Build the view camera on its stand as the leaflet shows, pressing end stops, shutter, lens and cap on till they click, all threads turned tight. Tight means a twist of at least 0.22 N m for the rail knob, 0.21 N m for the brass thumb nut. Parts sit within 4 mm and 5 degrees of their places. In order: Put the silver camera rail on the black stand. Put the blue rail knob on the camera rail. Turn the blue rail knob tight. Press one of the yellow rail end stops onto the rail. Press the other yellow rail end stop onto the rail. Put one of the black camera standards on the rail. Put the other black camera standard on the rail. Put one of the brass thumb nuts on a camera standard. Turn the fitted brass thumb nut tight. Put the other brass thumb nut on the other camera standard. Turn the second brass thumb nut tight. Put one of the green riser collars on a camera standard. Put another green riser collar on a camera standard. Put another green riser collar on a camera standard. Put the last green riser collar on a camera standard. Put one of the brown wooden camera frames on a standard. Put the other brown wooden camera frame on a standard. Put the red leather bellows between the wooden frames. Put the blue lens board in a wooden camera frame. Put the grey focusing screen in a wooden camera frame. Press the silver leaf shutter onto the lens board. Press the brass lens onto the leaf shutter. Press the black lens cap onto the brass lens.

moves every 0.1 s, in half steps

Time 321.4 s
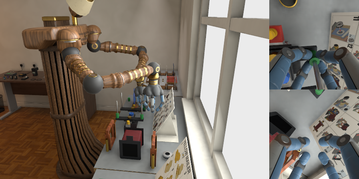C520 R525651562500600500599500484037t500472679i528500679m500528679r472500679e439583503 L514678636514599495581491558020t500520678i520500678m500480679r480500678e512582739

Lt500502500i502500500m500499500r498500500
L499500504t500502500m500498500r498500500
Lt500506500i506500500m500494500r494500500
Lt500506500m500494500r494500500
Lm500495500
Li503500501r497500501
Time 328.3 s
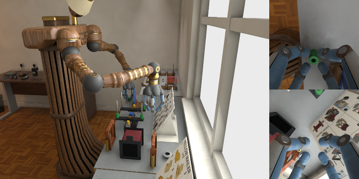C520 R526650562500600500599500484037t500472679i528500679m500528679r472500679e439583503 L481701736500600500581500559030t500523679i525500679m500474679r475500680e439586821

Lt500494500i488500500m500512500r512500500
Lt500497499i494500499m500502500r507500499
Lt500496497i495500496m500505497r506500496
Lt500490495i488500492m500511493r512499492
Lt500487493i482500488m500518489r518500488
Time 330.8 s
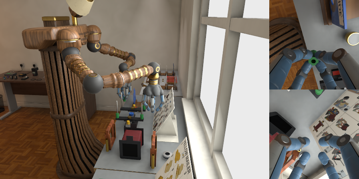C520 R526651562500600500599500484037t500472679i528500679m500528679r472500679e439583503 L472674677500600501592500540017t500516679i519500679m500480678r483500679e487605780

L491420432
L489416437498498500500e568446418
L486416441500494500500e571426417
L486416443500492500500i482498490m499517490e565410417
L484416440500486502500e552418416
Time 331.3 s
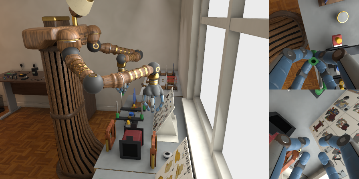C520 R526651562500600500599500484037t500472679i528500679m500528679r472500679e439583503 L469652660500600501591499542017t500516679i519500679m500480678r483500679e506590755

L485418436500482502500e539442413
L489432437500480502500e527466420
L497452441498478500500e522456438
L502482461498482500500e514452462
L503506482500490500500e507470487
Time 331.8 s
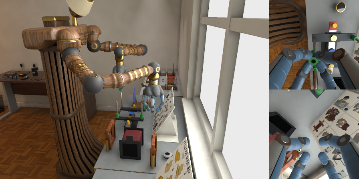C520 R526651562500600500599500484037t500472679i528500679m500528679r472500679e439583503 L467637643500600501582499557017t500516679i519500679m500480678r482500679e514576735

L503512495e502490500
hold
hold
hold
hold
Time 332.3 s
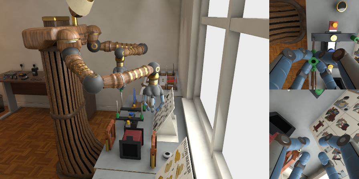C520 R525651562500600500599500484037t500472679i528500679m500528679r472500679e439583503 L468638642500600501581500559017t500516679i519500679m500480678r482500679e514574734

hold
L497498503
L497498505
hold
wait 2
L500500502
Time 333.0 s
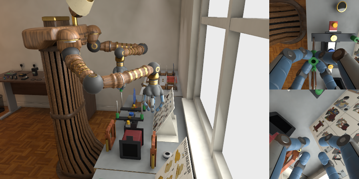C520 R526651562500600500599500484037t500472679i528500679m500528679r472500679e439583503 L468638643500600501581500559017t500516679i519500679m500480678r482500679e514574735

L499502504
L499504504
L499504504
L499506504
L498508501
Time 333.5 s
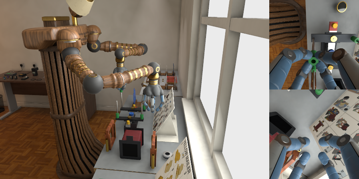C520 R526651562500600500599500484037t500472679i528500679m500528679r472500679e439583503 L468640643500600501581500559017t500516679i519500679m500480678r482500679e514575735

L498508501
L498508501
L497508503
L497508503
L499508504
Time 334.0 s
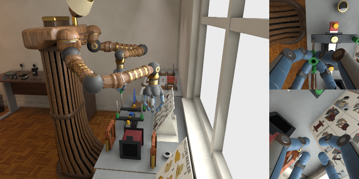C520 R526651562500600500599500484037t500472679i528500679m500528679r472500679e439583503 L468642643500600501581500559017t500516679i519500679m500480678r482500679e514577735

L500508502
L498506501
Li482500490r517502490
hold
hold
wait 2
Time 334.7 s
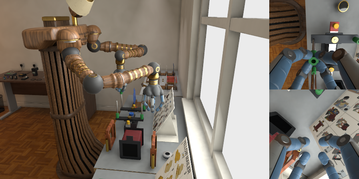C520 R525651562500600500599500484037t500472679i528500679m500528679r472500679e439583503 L468644643500600501581500559017t500516679i519500679m500480678r482501679e514578735

L498528501
L498556501
L497572503
L499576504e491538510
L497578503
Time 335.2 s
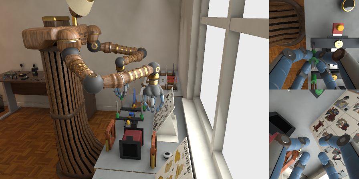C520 R526651562500600500599500484037t500472679i528500679m500528679r472500679e439583503 L468659643499600501581500559017t500516679i519500679m500480678r482501679e512586736

L498576501
L500566502
L499552504
L497536503
L500524502t500491495i487500493m500513493r513500493
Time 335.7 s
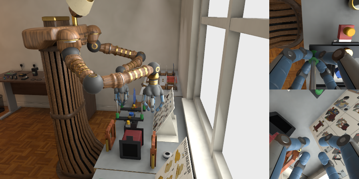C520 R526651562500600500599500484037t500472679i528500679m500528679r472500679e439583503 L468675643500600501581500559017t500516679i519500679m500480678r482501679e509595737

L500512502t500497499i495500498m500504498r505500498
Lt500501500i501500500m500499500r499500500
Lt500502500i501500500m500499500
Li502500499m500499499r498500499
L497500503t500502499i502500499m500498499r498500499
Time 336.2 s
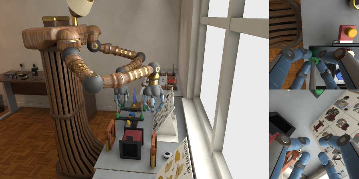C520 R525651562500600500599500484037t500472679i528500679m500528679r472500679e439583503 L468677643500600501581500559021t500519679i521500679m500478679r480500679e509596737

Lt500507500i505500500m500494500r494500500
Lt500509500i507500500m500491500r492500500
Lm500494500
Li503500500m500499501
Lr499500500
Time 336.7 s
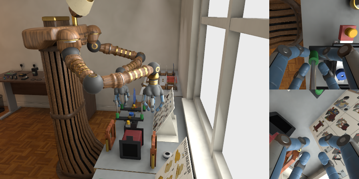C520 R525651562500600500599500484037t500472679i528500679m500528679r472500679e439583503 L468677643500600501581500559037t500528679i528500678m500471679r472500679e509596737

hold
hold
L500474502
L500446502
L500434502e511462499
L498434501e511460497
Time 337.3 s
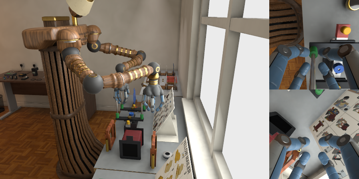C520 R526651562500600500599500484037t500472679i528500679m500528679r472500679e439583503 L468668643500600501581500559036t500528679i528500679m500472679r472500679e511591737

L498432501
L498432501
L498432501
L500434502
L504442499
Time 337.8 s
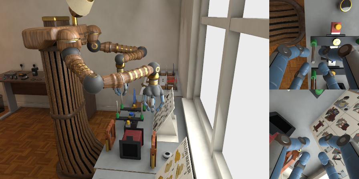C520 R526651562500600500599500484037t500472679i528500679m500528679r472500679e439583503 L468649643500600501581500559036t500528679i528500679m500472679r472500679e513581736

L513454497
L526476494e502482507
L541498492e499492510
L557518488e498506516
L566532486498500500500e496510515
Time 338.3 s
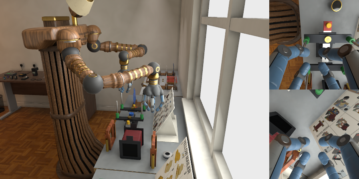C520 R525651562500600500599500484037t500472679i528500679m500528679r472500679e439583503 L478645641500600501581500558036t500528679i528500679m500472679r472500679e513578737

L557534488
L539526492
L519514497
hold
hold
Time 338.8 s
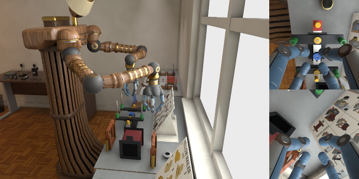C520 R526651562500600500599500484037t500472679i528500679m500528679r472500679e439583503 L487651638500600500581500559036t500528679i528500679m500472679r472500679e513580739

hold
hold
B500496500
B500488500
B500479500
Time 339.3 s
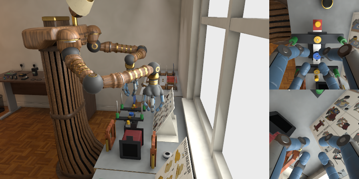C520 R525650561500600499599500484037t500472679i528500679m500528679r472500679e439583501 L487651637500600500581500559036t500528679i528500679m500472679r472500679e512580737

B500471500
B500463500
B500456500
B501451500
B501447500
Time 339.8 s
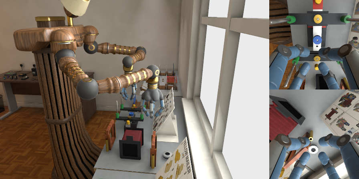C520 R522650539500600500599500484037t500472679i528500679m500528679r472500679e436583480 L484651615500600500581500559036t500528679i528500679m500472679r472500679e509580716

B500444500
B500442501
B501441501
B501441500
B500443499
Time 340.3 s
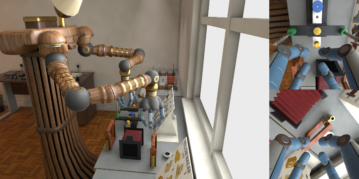C520 R517651508500600500599500484037t500472679i528500679m500528679r472500679e431583448 L479651584500600500581500559036t500528679i528500679m500472679r472500679e505580684

B500446500
B500450500
B500455500
B500462500
B500469500
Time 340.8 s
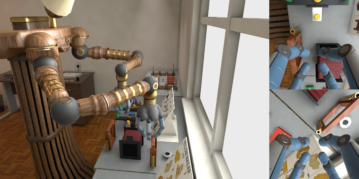C520 R513651481500600500599500484037t500472679i528500679m500528679r472500679e428583423 L475651558500600500581500559036t500528679i528500679m500472679r472500679e500580659

B500477500
B500485500
hold
hold
hold
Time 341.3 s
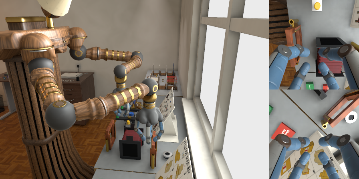C520 R512651475500600500599500484037t500472679i528500679m500528679r472500679e426583416 L474651551500600500581500559036t500528679i528500679m500472679r472500679e499580652

hold
hold
hold
hold
hold
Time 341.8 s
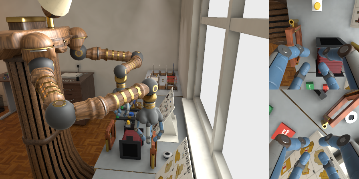C520 R512651475500600500599500484037t500472679i528500679m500528679r472500679e426583416 L474651551500600500581500559036t500528679i528500679m500472679r472500679e499580651

hold
hold
R495498480 L475502502t500502500i503500500m500497500r497500500
R490498452 L447508499t500506500i506500500m500494500r494500500
R485498430 L425514495
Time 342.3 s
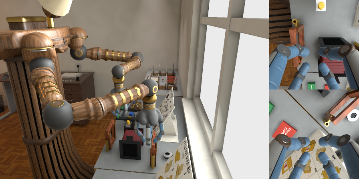C520 R512651470500600500599500484037t500472679i528500679m500528679r472500679e423584414 L469652551500600500581500559040t500530679i530500678m500470679r470500679e499581650

R484498419e460494479 L417518495
R483496413e458490479 L427520496
R484496411e459492481 L444522500
R485498414e463494484 L468524502
R487498420e470496488 L489524503
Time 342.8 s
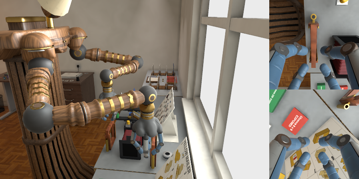C520 R508651446500600500599500484037t500472679i528500679m500528679r472500679e410582408 L452658550500600500581499559048t500534679i534500679m500466679r466500679e499587642

R489498437e479498493 L497516503
R491496456e487496495
R493496478
hold
hold
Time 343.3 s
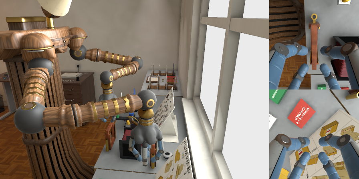C520 R506650435500600500599500484037t500472679i528500679m500528679r472500679e405581406 L452660550500600500581500559048t500534679i534500679m500466679r466500679e499589642

hold
L500524502
L500548502
L499548504e495520505
L500538502
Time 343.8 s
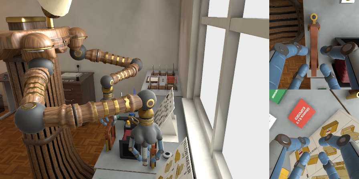C520 R506651435500600500599500484037t500472679i528500679m500528679r472500679e405581406 L452668550500600500581500559048t500534679i534500679m500466679r466500679e498592643

L498532501
L497530503
L498516501
L498504501
hold
